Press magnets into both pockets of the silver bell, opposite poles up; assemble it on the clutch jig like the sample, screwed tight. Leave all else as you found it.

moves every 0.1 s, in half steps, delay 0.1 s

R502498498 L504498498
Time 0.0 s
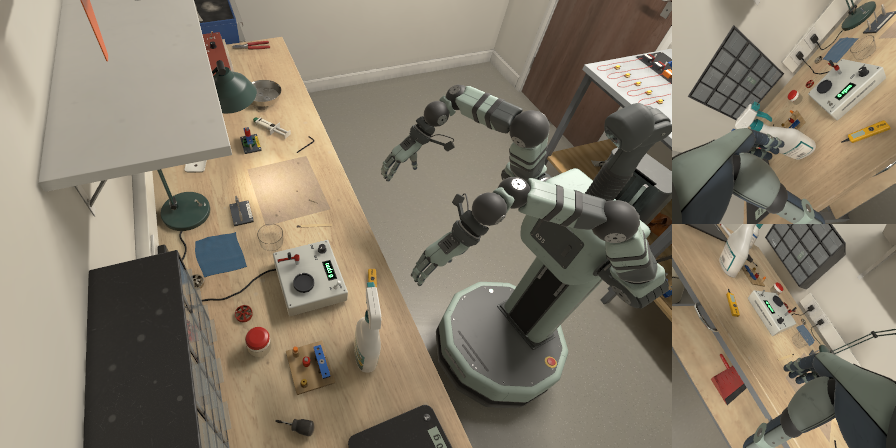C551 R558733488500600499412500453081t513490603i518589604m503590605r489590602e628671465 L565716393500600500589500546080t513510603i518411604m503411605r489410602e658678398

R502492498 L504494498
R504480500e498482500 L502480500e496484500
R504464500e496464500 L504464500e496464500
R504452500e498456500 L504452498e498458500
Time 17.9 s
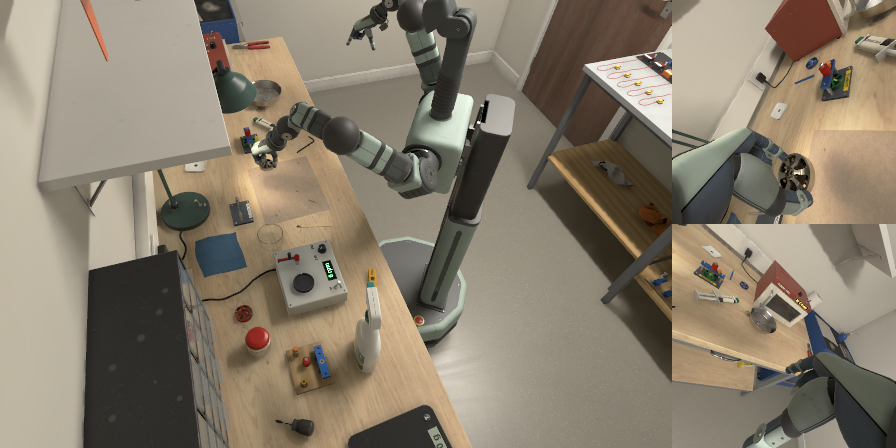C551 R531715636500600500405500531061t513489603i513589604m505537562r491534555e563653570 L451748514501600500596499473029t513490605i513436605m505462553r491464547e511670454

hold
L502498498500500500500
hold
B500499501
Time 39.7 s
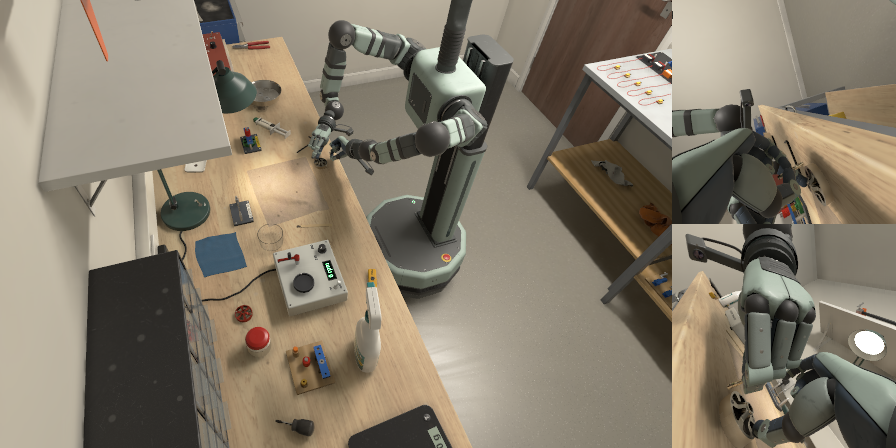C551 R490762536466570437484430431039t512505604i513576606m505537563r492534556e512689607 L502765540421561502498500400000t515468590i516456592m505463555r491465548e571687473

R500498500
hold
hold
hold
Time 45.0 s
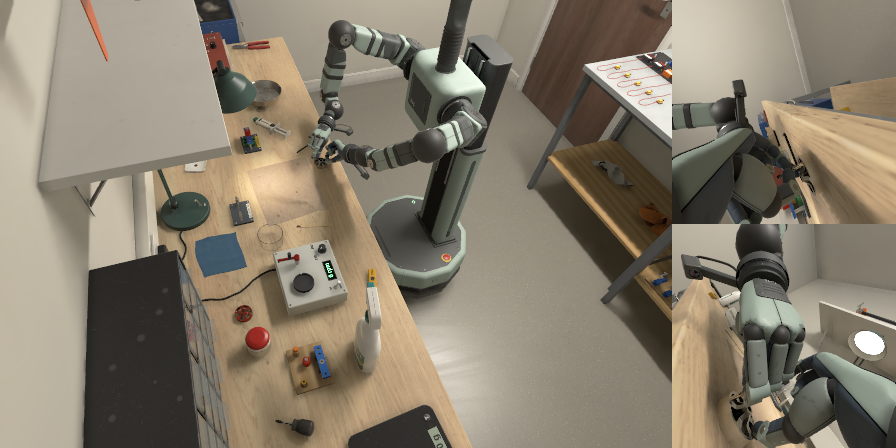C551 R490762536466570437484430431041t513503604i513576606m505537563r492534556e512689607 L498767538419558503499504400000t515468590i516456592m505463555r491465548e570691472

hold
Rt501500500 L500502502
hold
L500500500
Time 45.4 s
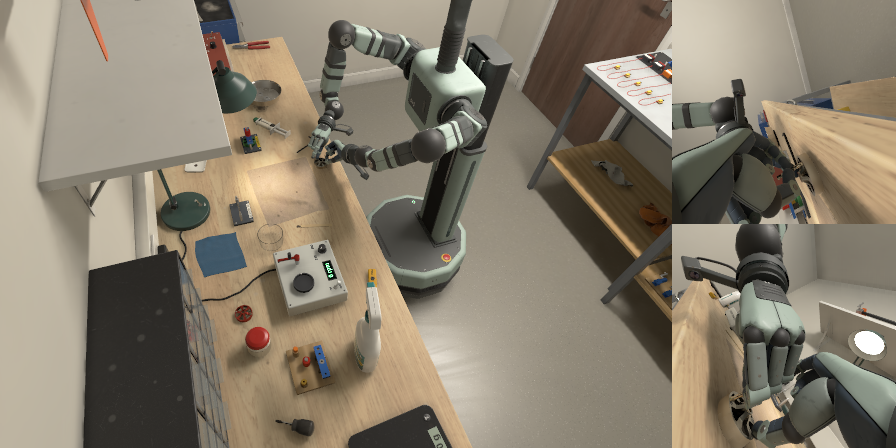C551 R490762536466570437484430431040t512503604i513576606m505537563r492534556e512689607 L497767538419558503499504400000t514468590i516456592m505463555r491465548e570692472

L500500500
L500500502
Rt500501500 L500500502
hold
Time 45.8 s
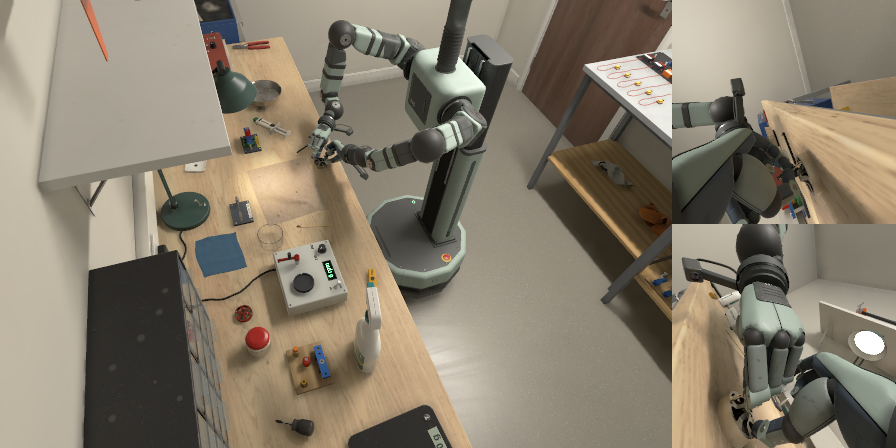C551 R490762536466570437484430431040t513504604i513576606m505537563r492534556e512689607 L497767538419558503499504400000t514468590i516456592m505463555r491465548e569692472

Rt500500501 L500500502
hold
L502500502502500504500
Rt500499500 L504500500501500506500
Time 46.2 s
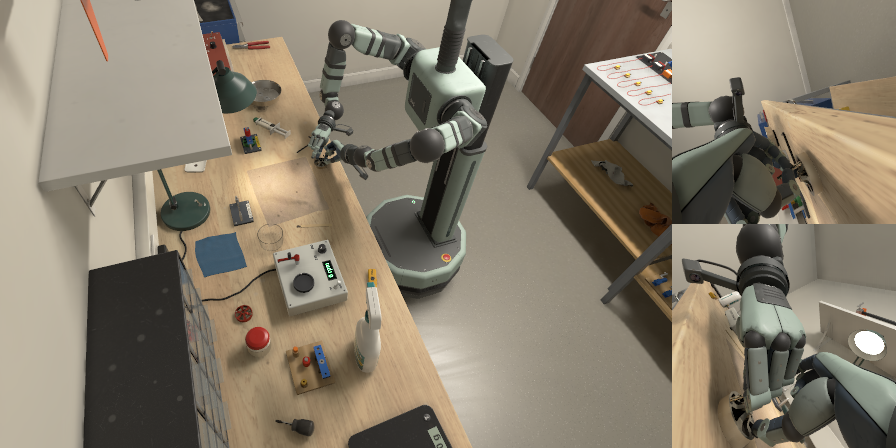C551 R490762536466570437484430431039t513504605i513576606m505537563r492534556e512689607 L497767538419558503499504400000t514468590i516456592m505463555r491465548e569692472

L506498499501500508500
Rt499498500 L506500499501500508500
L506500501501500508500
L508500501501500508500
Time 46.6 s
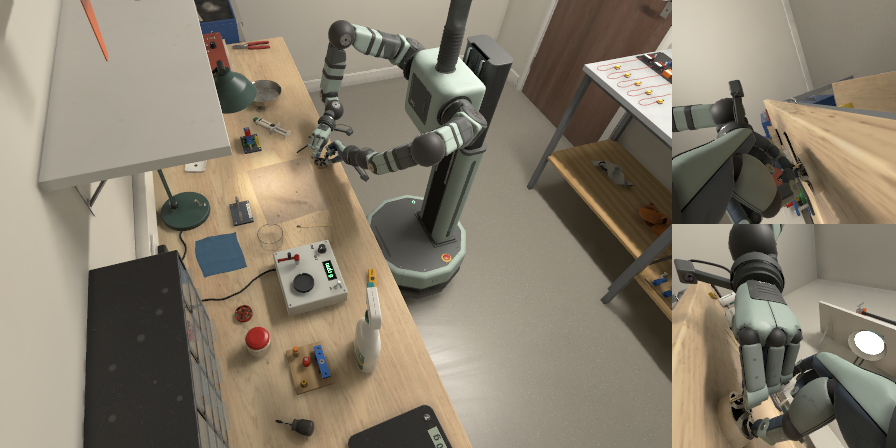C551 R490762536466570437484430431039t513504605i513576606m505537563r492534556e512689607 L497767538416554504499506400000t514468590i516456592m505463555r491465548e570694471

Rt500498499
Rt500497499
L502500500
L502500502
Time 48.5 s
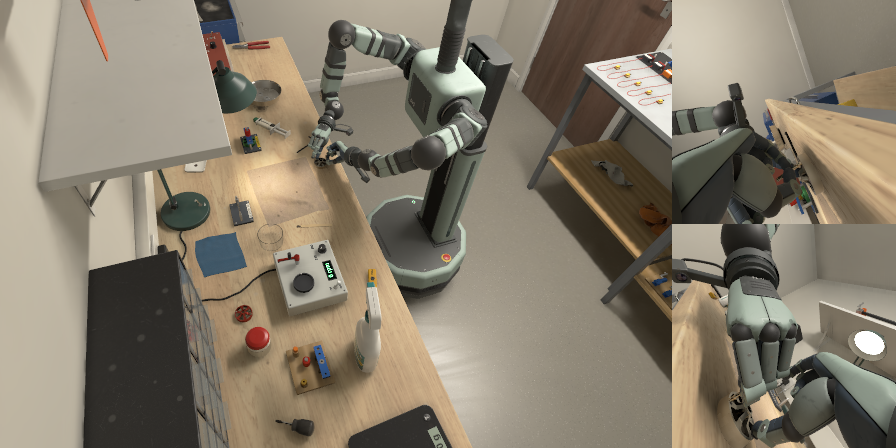C551 R490762536466570437484430431040t512503604i513576606m505537563r492534556e512689607 L498767538414551504499506400000t515468591i516456592m505463555r491465548e570696470

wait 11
Rt501498500
hold
Rt501498499
hold
hold
hold
Rt501499500
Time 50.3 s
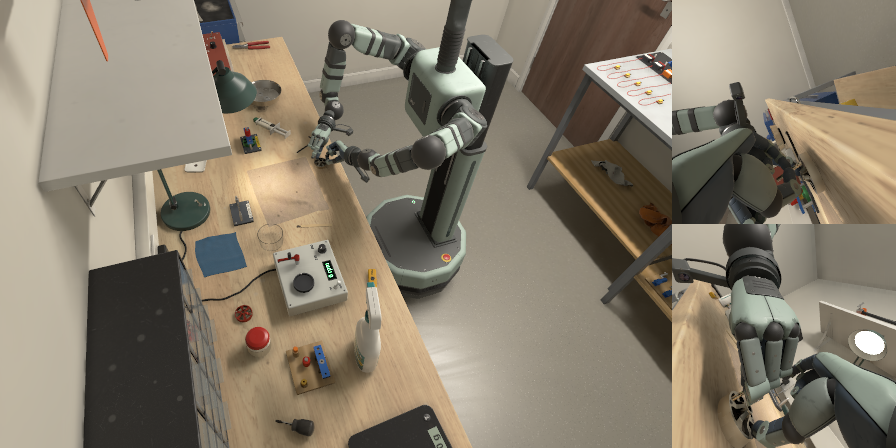C551 R490762536466570437484430431040t514503604i513576606m505537563r492534556e512689607 L498767538414551504499506400000t516468591i516456592m505463555r491465548e570696470

Rt501500500
hold
Rt500501500
hold
Rt499500501
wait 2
Lt499496498
Rt499499500
hold
Rt499498500
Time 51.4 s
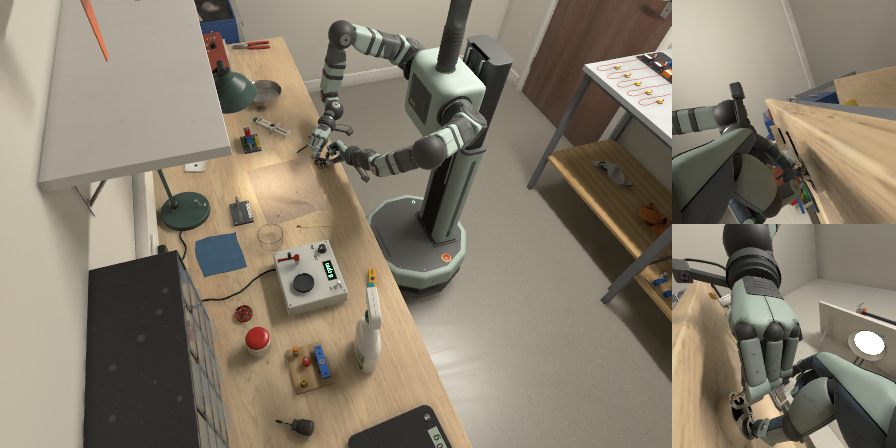C551 R490762536466570437484430431040t513504605i513576606m505537563r492534556e512689607 L498767538414551504499506400000t515468591i516456592m505463555r491465548e570696470

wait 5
Rt500497500
hold
Rt500497499
hold
hold
hold
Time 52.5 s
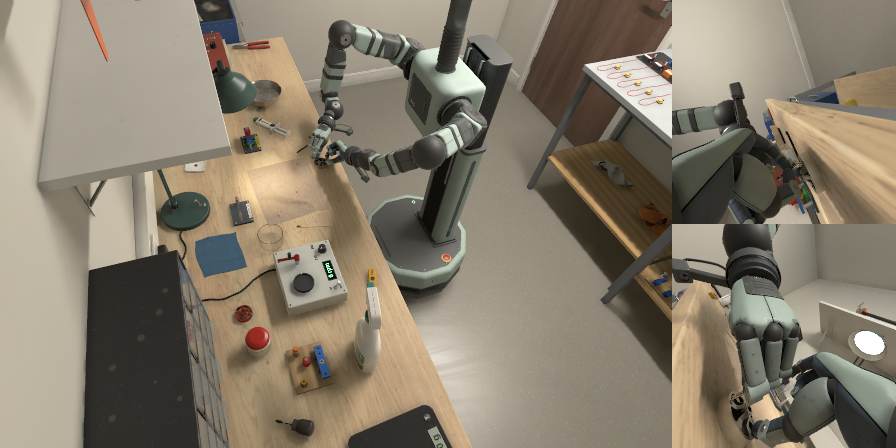C551 R490762536466570437484430431040t512503604i513576606m505537563r492534556e512689607 L498767538414551504499506400000t515468591i516456592m505463555r491465548e570696470

hold
hold
hold
hold
hold
hold
hold
hold
hold
hold
hold
Rt501498501
Rt501499501
Rt501499500
hold
hold
R502500500
hold
hold
Rt501499500
hold
hold
hold
hold
hold
hold
hold
Rt501500500
hold
hold
Rt501499500
hold
Rt502499500
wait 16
Rt501498500 L502500502
L502500504
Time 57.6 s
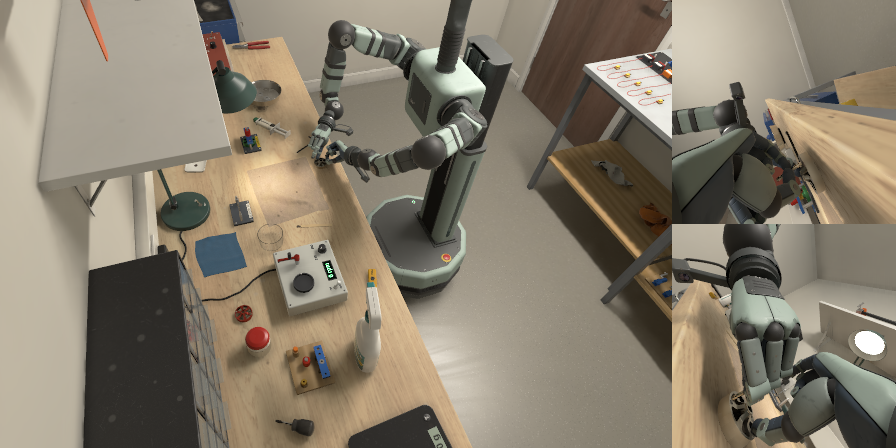C551 R490762536466570437484430431039t514504604i513576606m505537563r492534556e512689607 L498767538414551504499506400000t514468590i516456592m505463555r491465548e570696470

L502502504
hold
L500500500
L500500500
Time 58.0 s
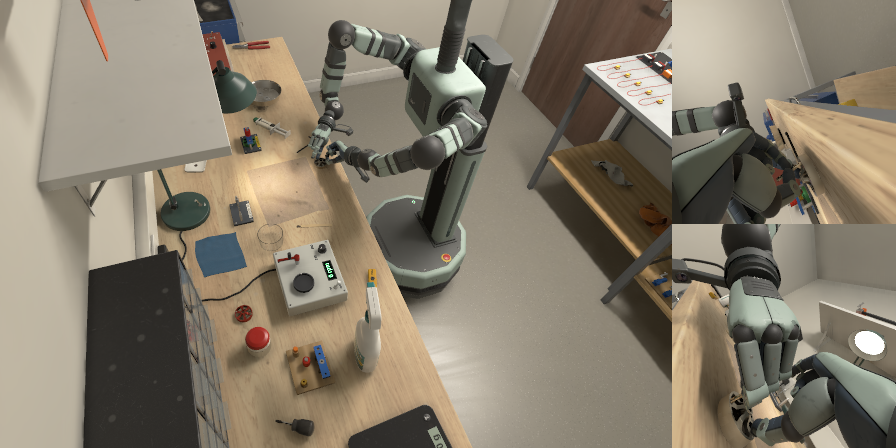C551 R490762536466570437484430431039t514504604i513576606m505537563r492534556e512689607 L498767538414551504499506400000t514468590i516456592m505463555r491465548e570696470

hold
L500500500
hold
L500500502
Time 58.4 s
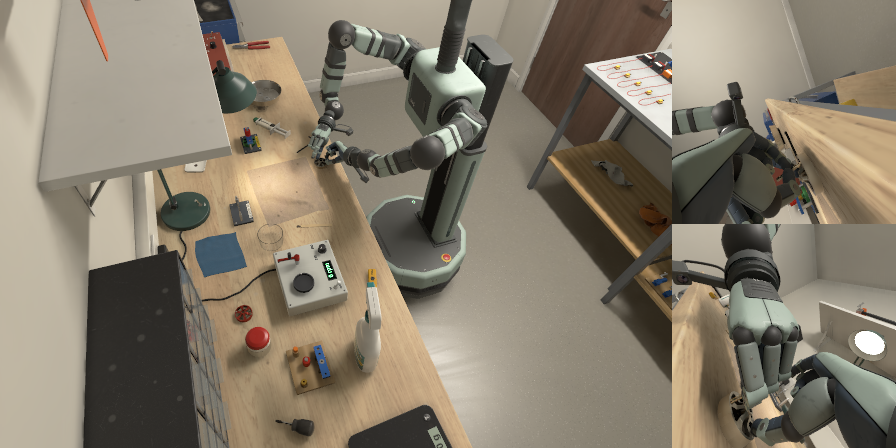C551 R490762536466570437484430431039t514504604i513576606m505537563r492534556e512689607 L498767538414551504499506400000t514468590i516456592m505463555r491465548e570696470

hold
L500498500
hold
hold
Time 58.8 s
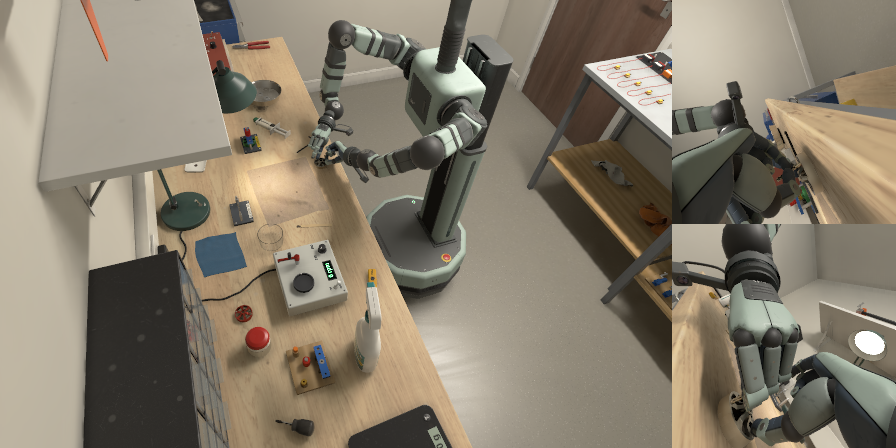C551 R490762536466570437484430431039t514504604i513576606m505537563r492534556e512689607 L497767538414551504499506400000t514468590i516456592m505463555r491465548e570696470

hold
hold
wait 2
L502500502
hold
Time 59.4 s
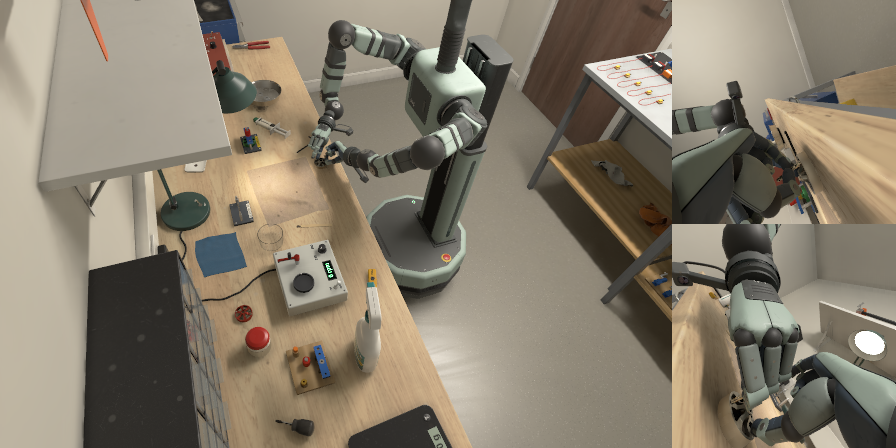C551 R490762536466570437484430431039t514504604i513576606m505537563r492534556e512689607 L497767538414551504499506400000t514468590i516456592m505463555r491465548e570696470

L502500500500500502500
L502500500497500506500
L504500502497500512500
L503500504494500513500
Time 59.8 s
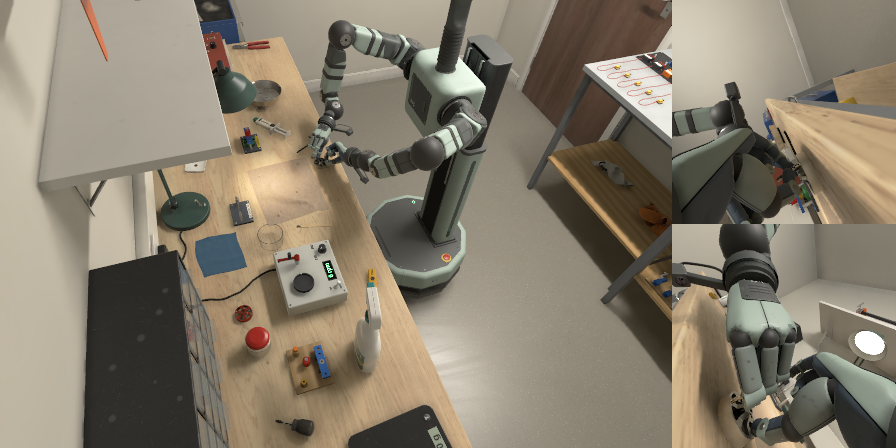C551 R490762536466570437484430431039t514504604i513576606m505537563r492534556e512689607 L497768538412548503499505400000t514468590i516456592m505463555r491465548e570697470

L504500502494500513500
L506500503494502513500
L506500503495500511500
Rt501497500 L504500502497500508500
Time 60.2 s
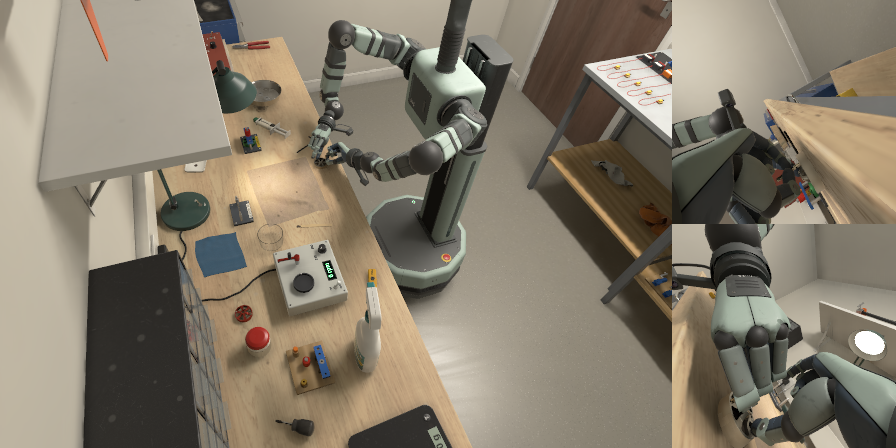C551 R490762536466570437484430431039t514504604i513576606m505537563r492534556e512689607 L498768538408539502498500400000t514468590i516456592m505463555r491465548e569700469

hold
hold
Rt500498500 L500500502
hold
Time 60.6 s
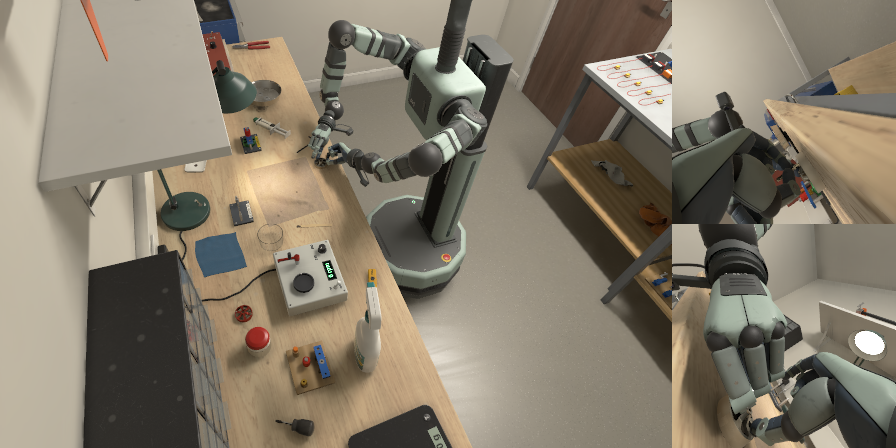C551 R490762536466570437484430431040t515504604i513576606m505537563r492534556e512689607 L498768538407537502498500400000t514468590i516456592m505463555r491465548e569701469

hold
hold
hold
hold
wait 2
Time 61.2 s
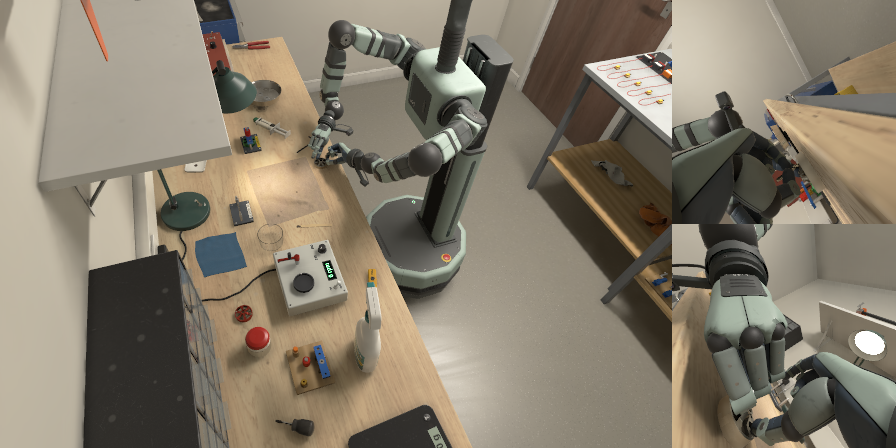C551 R490762536466570437484430431040t514504604i513576606m505537563r492534556e512689607 L498768538407537502498500400000t514468590i516456592m505463555r491465548e569701469

L504500500
Rt500497500 L506500501
L508500501
L508498501
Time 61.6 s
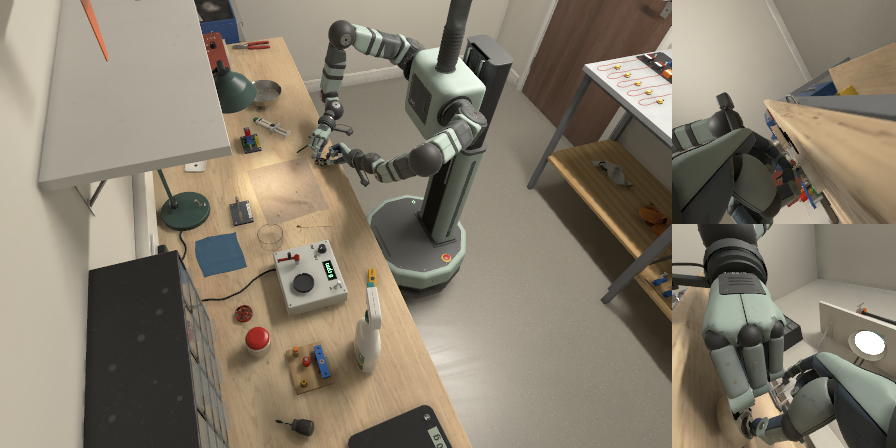C551 R490762536466570437484430431039t515504605i513576606m505537563r492534556e512689607 L499768538407537502498500400000t514468590i516456592m505463555r491465548e569701469

Rt499497499 L506498501
R500498502 L506498501
R502490502 L506496501
R502482504502500498500 L506492501
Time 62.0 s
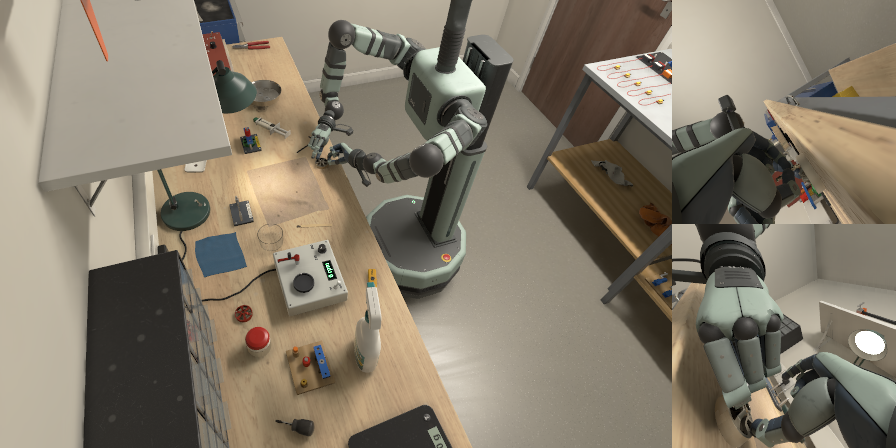C551 R490762536466570437484430431041t514503604i513576606m505537563r492534556e512689607 L500768538407537502498500400000t514468590i516456592m505463555r491465548e570701468

R503480506509496493500t499500501 L510486499501500492500
R507486513518490486500t499501501 L518484498500500484500
R508494521527484477500 L524484499498500482500
R507502525536480470500t499501500 L524484499500500482500e522464501
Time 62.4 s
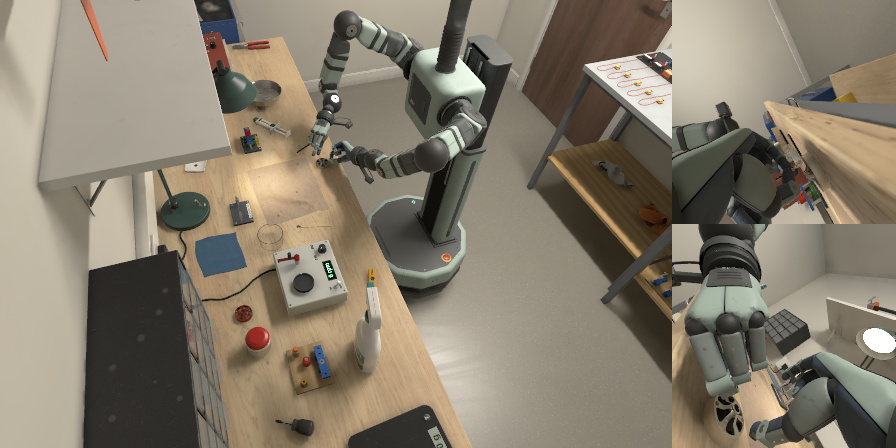C551 R491759538475578443482438423042t513502604i513576606m505537563r492534556e517681607 L502765537410544502498500400000t514468590i516456592m505463555r491465548e572697468

R507506527542476469500 L522488499500500482500e520468502
R505506527546474469500 L518490498500500482500e513470508
R507506527548474472500 L510494499499500488500e507482505
R509508525545472475500 Le500494504
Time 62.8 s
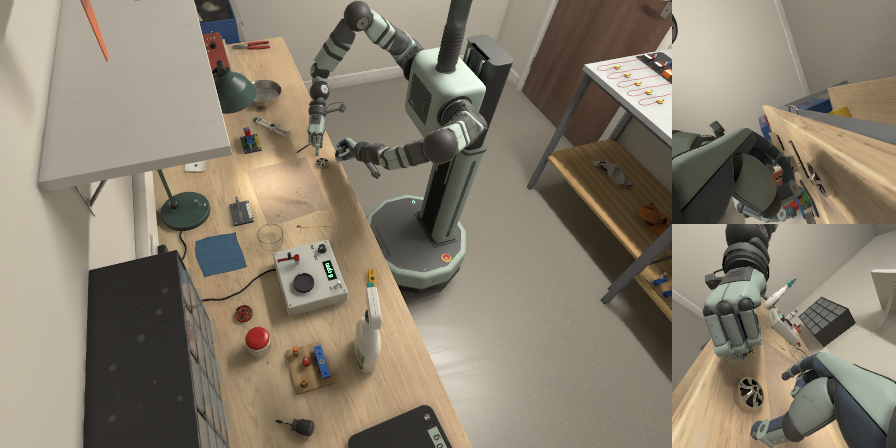C551 R493761544503595469487470405041t513503604i513576606m505537563r492534556e525672604 L507763537417555502498500400000t514468590i516456592m505463555r491465548e577689469

R512508520541472481500 L502500502
R516510514532476486500
R521512507519486492500
R524512501508494497500
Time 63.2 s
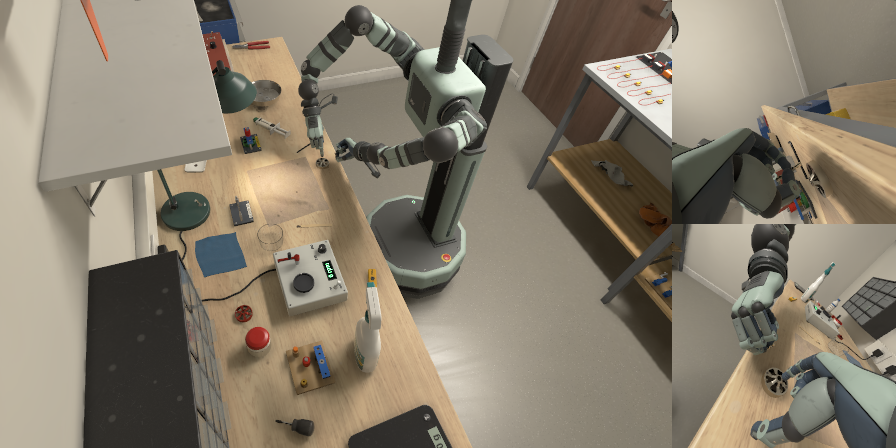C551 R496763549519598498503498400041t513503604i513576606m505537563r492534556e526673600 L507764537417556502498500400000t514468590i516456592m505463555r491465548e577688469

R516506500
hold
hold
hold
hold
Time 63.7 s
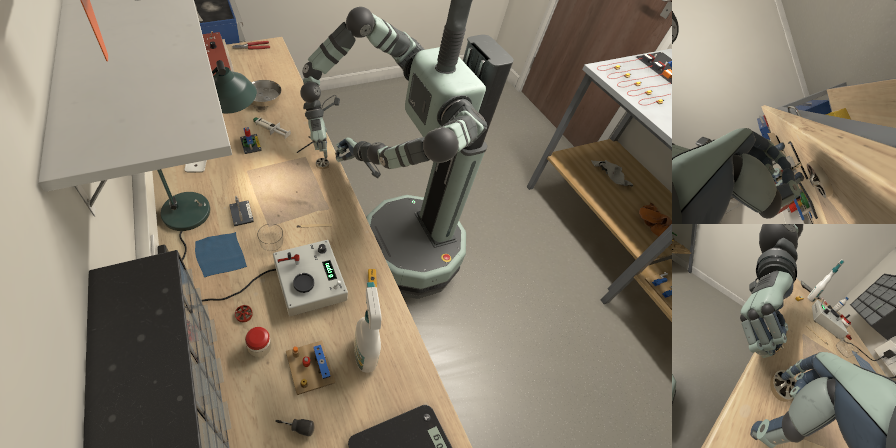C551 R498765549520598501504500400041t513503604i513576606m505537563r492534556e527673598 L507764537417556502498500400000t514468590i516456592m505463555r491465548e577688469

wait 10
Lt502496498
hold
hold
hold
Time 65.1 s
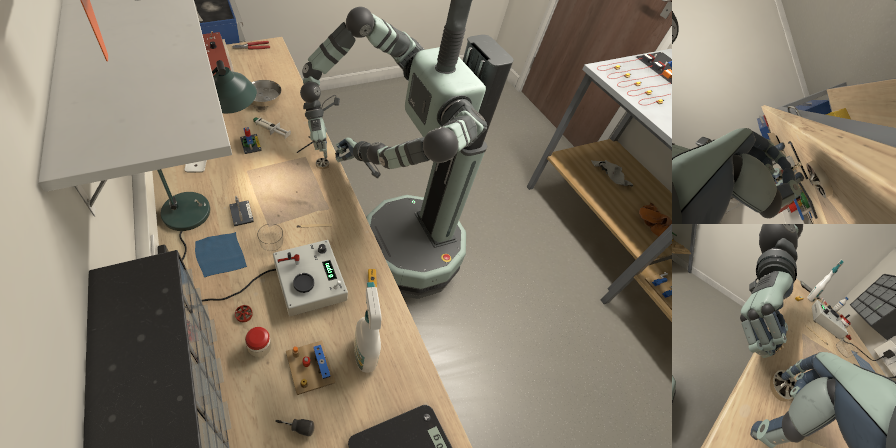C551 R498765549520598501504500400041t513503604i513576606m505537563r492534556e527673598 L507764537417556502498500400000t514468590i516456592m505463555r491465548e577688469

hold
hold
hold
hold
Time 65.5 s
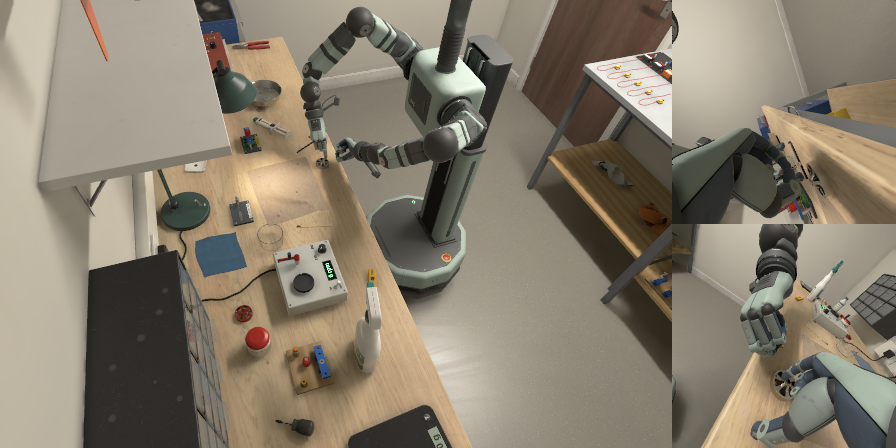C551 R498765549520598501504500400041t513503604i513576606m505537563r492534556e527673598 L507764537417556502498500400000t515468591i516456592m505463555r491465548e577688469

hold
hold
hold
hold
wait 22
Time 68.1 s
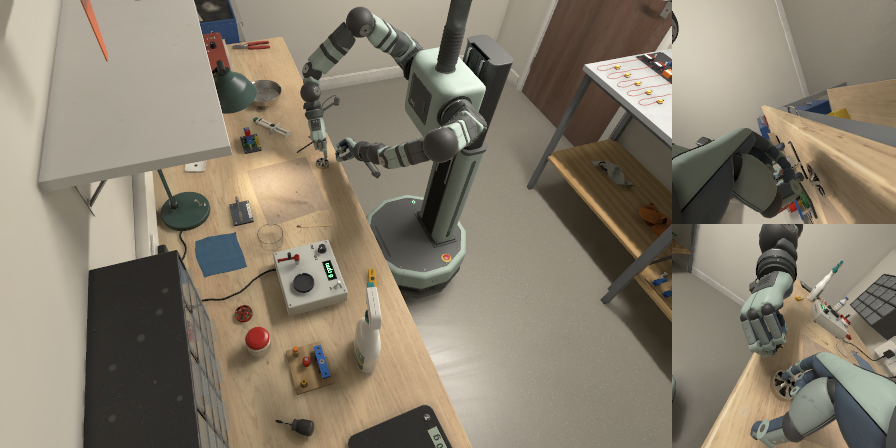C551 R498765549520598501504500400041t513503604i513576606m505537563r492534556e527673598 L507764537417556502498500400000t515468591i516456592m505463555r491465548e577688469

hold
Lt499496498i501505497
hold
hold
hold
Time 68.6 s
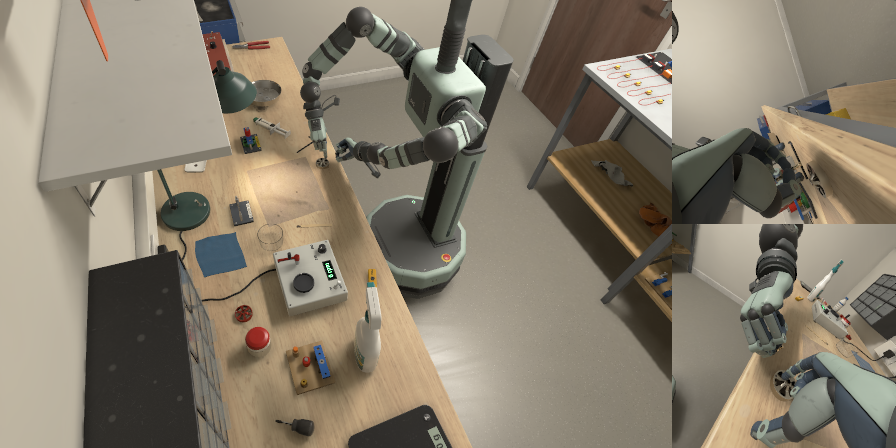C551 R498765549520598501504500400041t513503604i513576606m505537563r492534556e527673598 L507764537417556502498500400000t515468591i516456592m505463555r491465548e577688469

hold
hold
hold
hold
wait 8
